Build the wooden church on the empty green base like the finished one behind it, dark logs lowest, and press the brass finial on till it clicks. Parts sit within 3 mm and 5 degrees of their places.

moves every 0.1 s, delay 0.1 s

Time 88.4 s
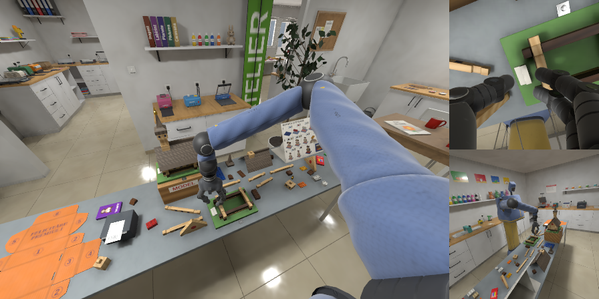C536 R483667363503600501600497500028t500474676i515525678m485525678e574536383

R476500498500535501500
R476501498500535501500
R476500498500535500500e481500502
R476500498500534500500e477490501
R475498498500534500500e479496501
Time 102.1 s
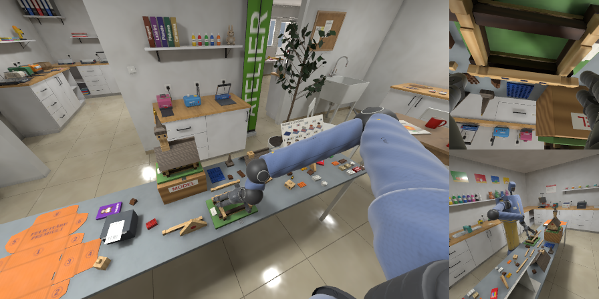C536 R507668373475579556411503455153t500399669i515596672m485599671e625559365

Rt500492493m500509494
hold
hold
R498504501
R496510504501501500500
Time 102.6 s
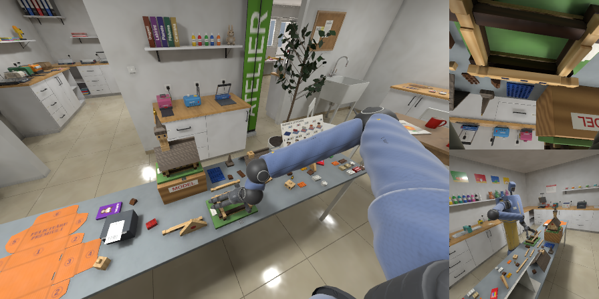C536 R507668373475579556411503455153t500381656i515617661m485618660e625559365

R495515507502501501500
R494515507
R495513507e509513493
R495509506
R496506504
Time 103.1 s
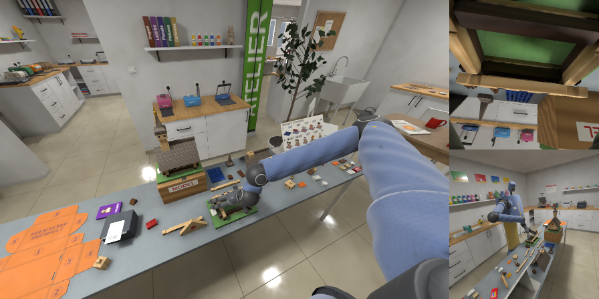C536 R505676377475578557410504456153t500381656i515617661m485618660e626566364

R497504503
R498502501
R498500499
R498499499
hold
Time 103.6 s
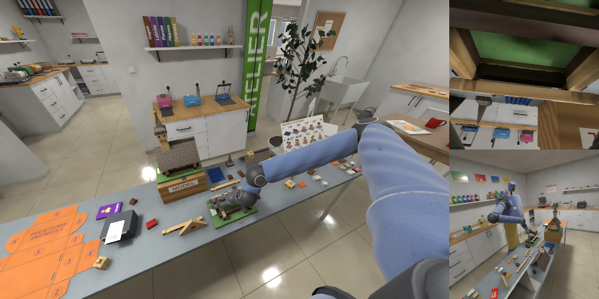C536 R505678379475578557410504456153t500381656i515617661m485618660e626568364

hold
Rt500502502i500498501m500498501
Rt500510509i500494503m500489507
Rt500511510i500494503m500489507
Rt500506505i500495504m500495503
Rt500501500i500495504m500498501
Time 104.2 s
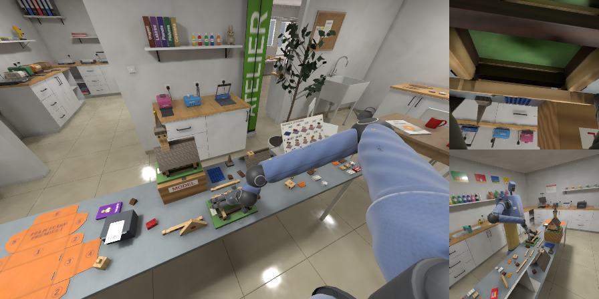C536 R504678379475578557410503456153t500388663i515612663m485610665e626568364

Rt500503502i500498502m500497502
Rt500507505i500498501m500494504
Rt500512507i500496501m500491505
Rt500514508i500493503m500488506
hold
Rt500511506m500487507
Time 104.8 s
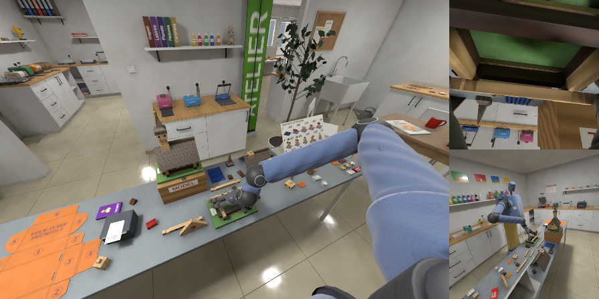C536 R504678379475578557410504456153t500391665i515605668m485611665e626568364

hold
Rt500510506m500486508
hold
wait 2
R498496499
R498493499
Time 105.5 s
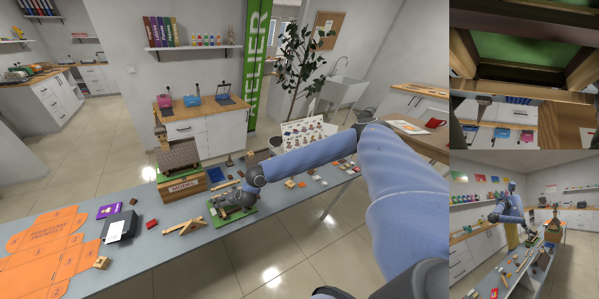C536 R504678379475578558410504456153t500391666i515602669m485611665e626568364

R498489499498500499500
R499488499495500498500i500499501m500485508
R500489500488500495500t500507503
R501492501483501492500t500505503i500500501m500494503
R500494501481501490500t500502501i500502499m500500501e475469516
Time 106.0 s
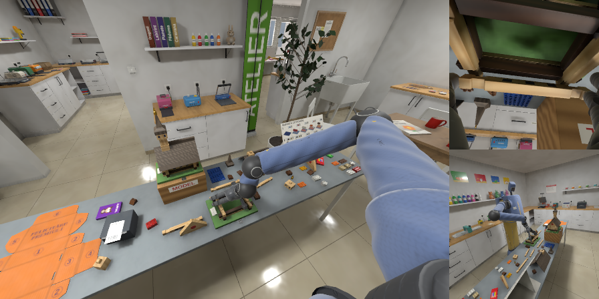C536 R504674378476583551411502455153t500399670i515601670m485600671e623561367

R500496501481501490500t500500501i500503498m500502499e477475513
R500497500482501491500t500499500i500502499e480480510
R501497500482501491500t500495497i500502499m500503498
R500496501482500491500t500493495i500502499m500506497
R500498500482500492500
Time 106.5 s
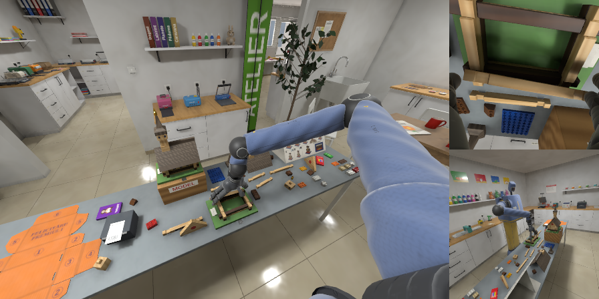C536 R505673378490597522411501455153t500399671i515604669m485602670e612550372

R499498500488501495500t500496498m500504498
Ri500501500m500501499
R499499499499500499500
Rm500499500
hold
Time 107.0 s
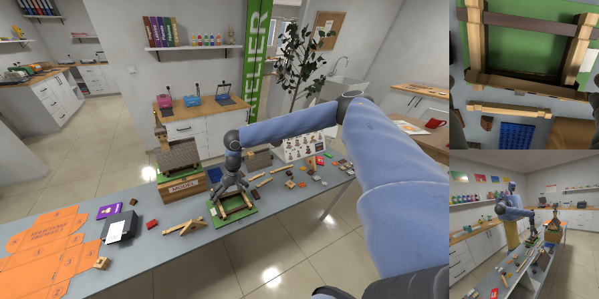C536 R505673378497600505411500455153t500392667i515606668m485607667e607548375

R499498499
R500490499
R500481499t500504503i500498502m500499501
R500478499502497500500t500512508i500490507m500491507
R499481498503492500500t500514509i500488508m500490508
